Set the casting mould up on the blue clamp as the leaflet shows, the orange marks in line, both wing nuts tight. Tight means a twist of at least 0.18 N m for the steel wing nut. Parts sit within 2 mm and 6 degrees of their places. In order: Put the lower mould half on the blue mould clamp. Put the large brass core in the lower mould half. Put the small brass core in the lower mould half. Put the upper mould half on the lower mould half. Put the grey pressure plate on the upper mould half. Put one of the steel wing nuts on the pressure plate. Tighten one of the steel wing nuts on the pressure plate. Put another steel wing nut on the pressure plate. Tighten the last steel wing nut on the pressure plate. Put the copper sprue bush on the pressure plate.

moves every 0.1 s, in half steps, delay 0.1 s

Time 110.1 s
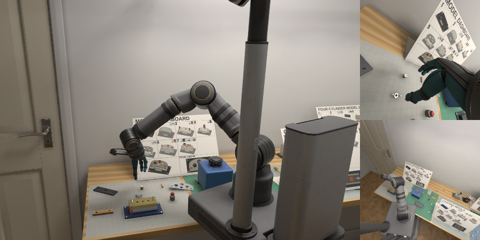C516 R458637526500600500528500596062t513502604i518577605m504577605e520549502

B499559471
B499552474
B499541480
B499528486
B500514493
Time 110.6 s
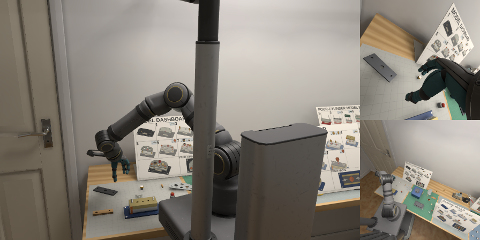C516 R440637522501600500537500593062t513502604i518577605m504577605e500549492

hold
hold
hold
hold
hold
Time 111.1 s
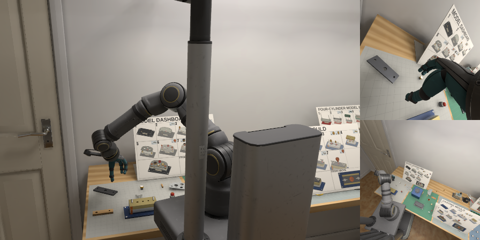C516 R438637522500600500538500593062t513502604i518577605m504577605e497549491

hold
R483500514
R462502531
R435514548
R422526558
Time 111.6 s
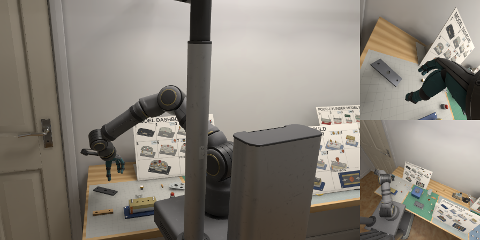C516 R433638525501600500538500592062t513502604i518577605m504577605e495552492

R433550552501500502500
R454568537
R479570519
R492558507
R499534503
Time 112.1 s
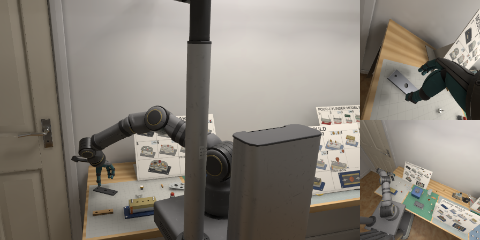C516 R422650533501600500538500592062t513502604i518577605m504577605e484570493

hold
hold
hold
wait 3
R502514499
R502528499
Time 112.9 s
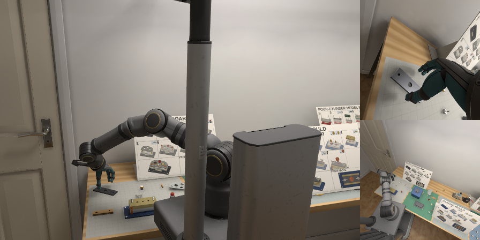C516 R421653533500600500538500592062t513502604i518577605m504577605e483572493

R502534499
R501528502
R503518501
hold
hold
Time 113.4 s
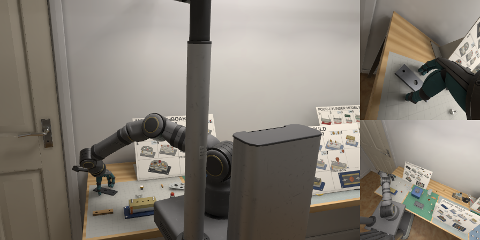C516 R421660533500600500538500592062t513502604i518577605m504577605e482576492

hold
Rt500504500i500498500m500497500
Rt500506500i500495500m500495500
Rt500506500m500495500
Rt500506500i500495500m500495500
Rt500506500i500495500m500495500
Rt500505500i500495500m500495500
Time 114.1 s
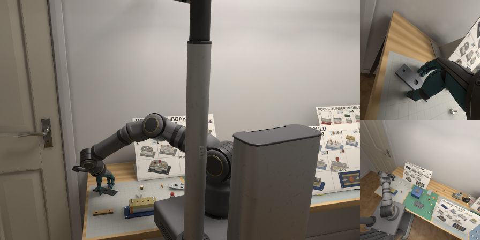C516 R421660533500600500538500592049t513509604i518571605m504570605e482576492

Rt500504500i500495500m500495500
Rt500504500i500495500m500495500
Rt500504500i500495500m500495500
Rt500504500i500495500m500495500
Rt500504500i500494500m500495500
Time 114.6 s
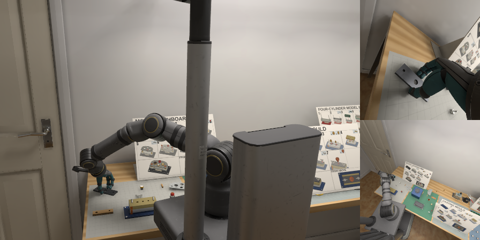C516 R421660533500600500538500592035t513515604i518563605m504563605e482576492

Ri500495500m500495500
Rt500499500i500494500m499500500
Rt500508499i500495499m500498499
Rt501518496i500490497m500495498
R500500500t502526493i499486495m500492498
Rt502523493m500493498
Rt502516496m500494499
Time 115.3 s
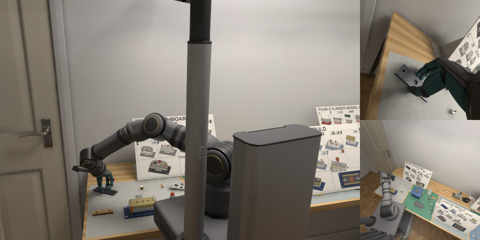C516 R421659533500600500538500592021t513523603i518555604m503557604e482576492

Rt502517495i500489497
Rt502518494
Rt502519493i500488496m500493498
hold
R502502499
R502482499e508490507
R503456501498504501500
R507420501500528500500
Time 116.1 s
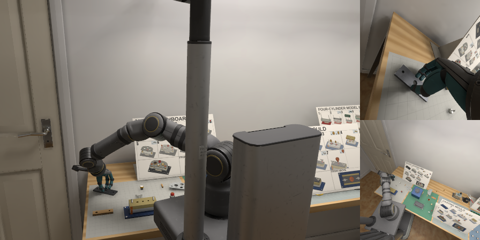C516 R421658533500600500538500592021t512523604i517554604m503557605e482576493

R516400491500558500500
R532406475500582500500
R549424461500596500500
R563452453500602500500
R567474448500604500500
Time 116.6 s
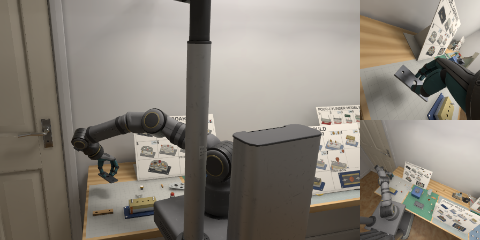C516 R428639528499600500580500560021t512523604i518554604m503557605e482572490

R568488450499604498500
R567494451499600498500e516474507
R559496458499590498500e514464497
R550498463499576498500e499456470
R543498467499568498500e486458446
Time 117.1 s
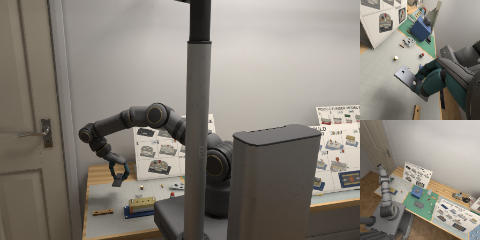C516 R442637517500600501599500488021t512523604i518554604m503557605e485566492

R543498467499568498500e477460423
R549496465500574500500e471468413
R555494462500580500500e471478404
R564494455500590500500e470492393
R570496449500594500500e467512385
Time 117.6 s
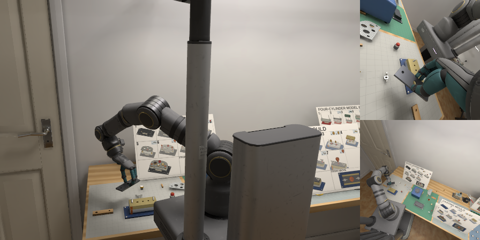C516 R453638508502600500577499436021t512523604i518554604m503557605e480558475

R572502445501590502500e469530389
R565512452501576502500e472544406
R546524467501552502500e480542440
R526530485500528500500e484538472
R511522496500512500500
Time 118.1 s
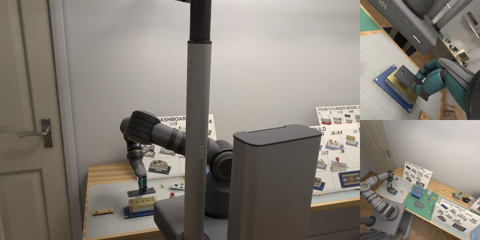C516 R466641498500600500528500404020t512523604i518554604m503557605e474564453

hold
hold
hold
hold
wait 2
R501500502497506499500e493522495
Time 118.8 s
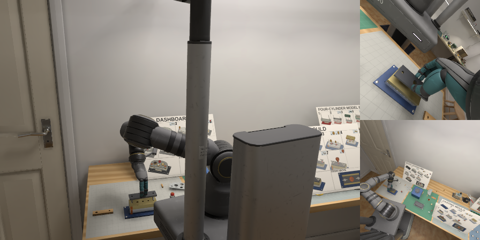C516 R467643497500600500525500403021t512523604i518554604m503557605e473567452

R500500500496510497500e486542492
hold
hold
hold
hold
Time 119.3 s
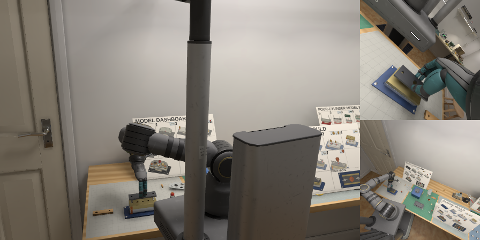C516 R467643497501600498520498402021t512523604i518554604m503557605e471572450

hold
R503500501500502500500
R503502501
R503504501498502501500
R503506501
R503508501
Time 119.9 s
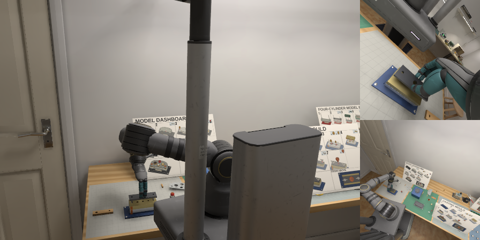C516 R467644497501600498519498402021t512523604i518554604m503557605e471572451

R503508501
R501510502
R502510503
R502510503
R503508501
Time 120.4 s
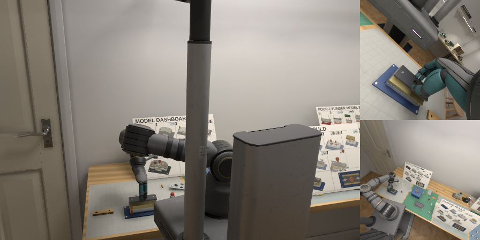C516 R467646497501600497519497402021t511523604i518554604m503557605e471573451

R503508501
R503508501
hold
hold
R501498502
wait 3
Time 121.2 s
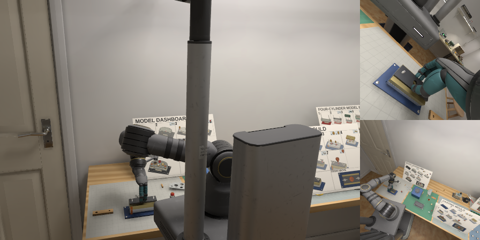C516 R467648497501600498519497402021t511523604i518554604m503557605e471574452

Rt503520493i499488496
Rt503515495i500492497m501496498
Rt502502500i500503500m501503500
Rt501490501i500512501m500509500
Rt501487501i500514501m500510500
R503500501t500487501i500511501
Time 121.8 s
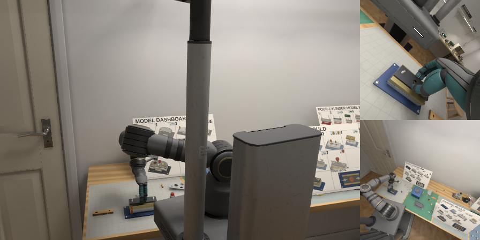C516 R467648497501600498519497402024t513522604i518558605m504561605e471574452

Rt500494500i500504500
hold
R501498502
R501482502
R501462502
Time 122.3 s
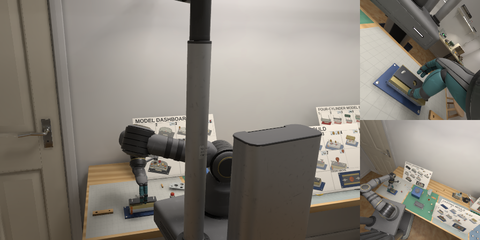C516 R467648497501600498519497402045t513511604i518568605m504568605e471574452

R503442501e506482485
R501436502e505488484
R503452501e504492486
R501476502500500500500e502498495
hold
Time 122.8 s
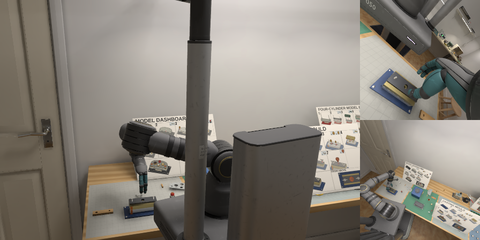C516 R467636497501600498519498402045t513511604i518568605m504568605e472570449

R501498502
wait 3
Ri500501500
Rt500496501i499505501m500493498
Rt500489501i498512501m500481488
Rt500483500i496517499m501470469
Rt500483498i496515497m502477464
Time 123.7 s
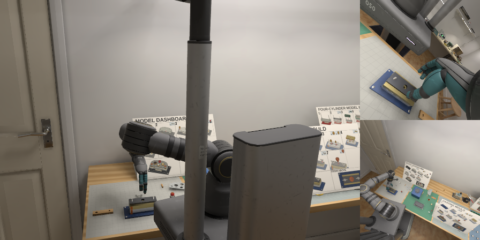C516 R467636497501600498519498402050t512503605i516577607m504554597e472570449

Rm501489472
hold
Rm500499495
Rm500500498
hold
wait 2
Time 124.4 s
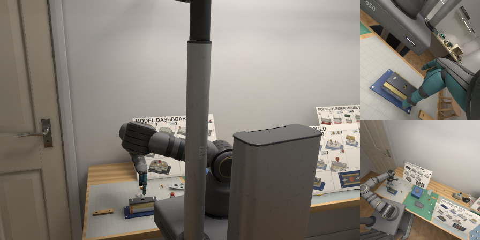C516 R467636497501600498519498402061t512489603i513589604m505537563e472570449

R496502518500470500500t500505501i500489502e506478519
R492502534500436500500t500510501i500484502e508472530
R488502544501410502500t500513501i500484501
R488502544501400502500t500513500i500488500
R489504538501396502500t500512500i500489500
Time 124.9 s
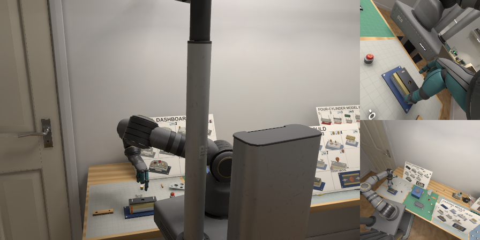C516 R466637503501600499556498417042t513501605i513572605m505537563e473567453

R490502535500396500500t500512500i500488500
R491504533500396500500t500512500i500495500e501508461
R491504533501394502500t500510500i500495500e505502451
R490504531501394502500t500503500i500494499m500500499e510496444
R492506530501394502500t500499500i500498500m501500500
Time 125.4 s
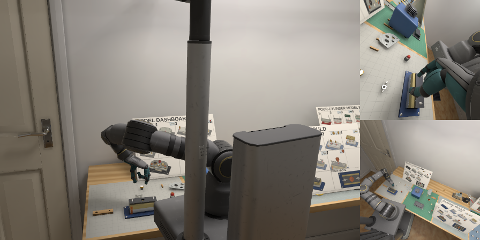C516 R463638511501600499599499486019t513517605i513561606m505537563e473569447

R493508529503396501500t500500499i500499500m501500500
R493510529503396501500t501510498i501492498m500500499
R493514529501394502500t500502500i499500500m499500500
R495516528501394502500t500504500i500496499
R496522525501394502500t499498501i499504501m500500501
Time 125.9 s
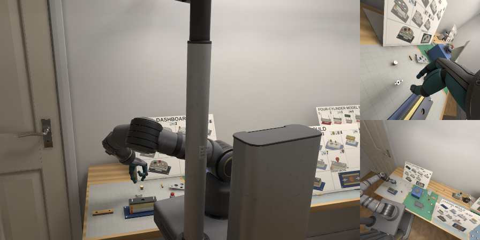C516 R461640517500600500576500565013t513521604i513556605m505537562e477564436

R496526521501396502500
R498536517500396500500
R500542512500398500500
R502546508501418502500i500501500
R504542503501442502500
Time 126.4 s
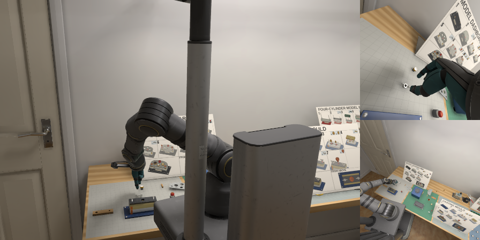C516 R459648521501600500504500600015t512520604i513558605m505537563e484552438

R503528501499468503500
hold
hold
R503500501
hold
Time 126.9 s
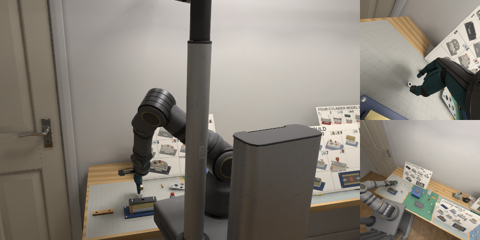C516 R459653521500600500484500599016t512520605i513559605m505537563e485547447

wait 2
R501516502
R501530502
R501538502500502500500
R504532503
R503520501
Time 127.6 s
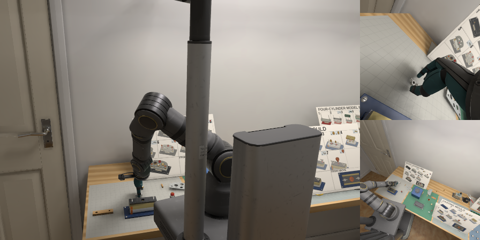C516 R459658521500600500485500599016t512520605i513559605m505537563e483550448

hold
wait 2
Rt500503500i500497500
Rt500506500i500495500
Ri500495500
Rt500505500i500495500
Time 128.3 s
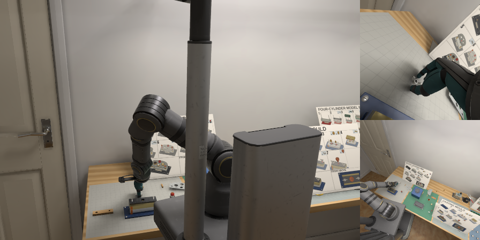C516 R460660521500600500485500599012t512522605i513557605m505537563e481552449

Rt500505500i500495500
Rt500504500i500495500
Rt500505500i501494500
Rt500501500i500498500
Rt501505498i501495498m500500499
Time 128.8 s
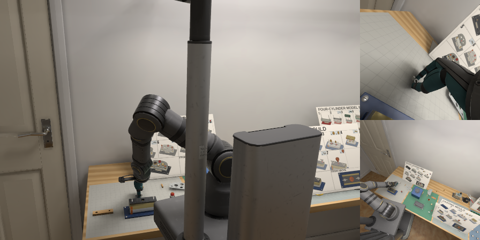C516 R460660521500600500485500599003t512528605i513550606m505537563e481552449

Rt501506498i501494498m500500497
Rt501508498i501493498
R501500502m500500497
Rt501505499i501495499m500500497
Rt500505499
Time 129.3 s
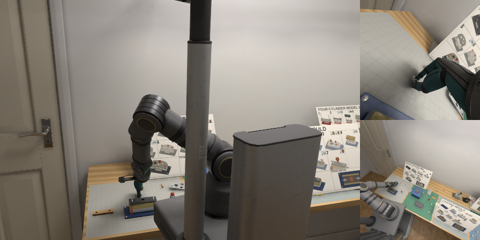C516 R460660521500600500485500599001t513529605i513549606m505537560e481552449

hold
hold
R501478502
R501454502500494500500
R503440501500466500500
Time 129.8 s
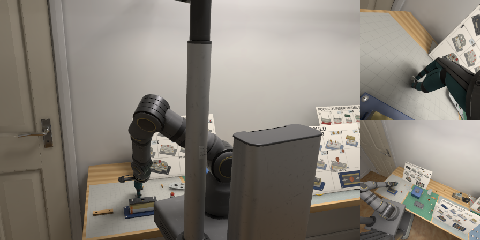C516 R460659521500600500485500599002t512529605i513549606m505537557e482551448

R506440499500432500500
R507448496500414500500
R506456494498410501500
R505462493498414501500
R508466493501418502500e598468580
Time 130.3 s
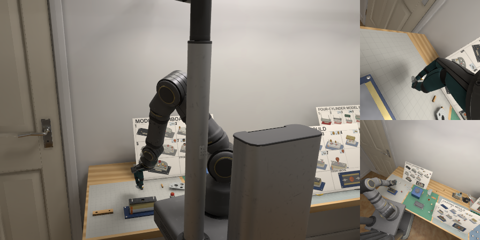C516 R461647520501600500441501581002t512529605i514549606m505537557e500535463

R508468491502420503500t501506498i500494498e577482555
R510476485499416503500t502507498i501493498m500500499e552492539
R513480483498410501500
R518486479496404497500t501506498
R523490476496400497500m500500499
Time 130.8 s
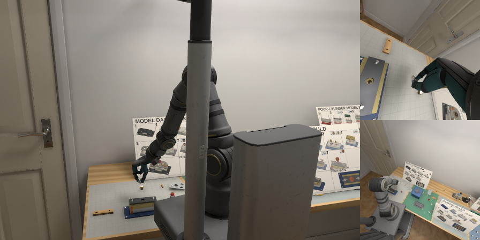C516 R462640518499600502404498527001t513529605i513549606m505537557e516530476

R525492475496398497500
R525494475499396498500
R523496476499396498500
R523498476499396498500
R523500476499396498500
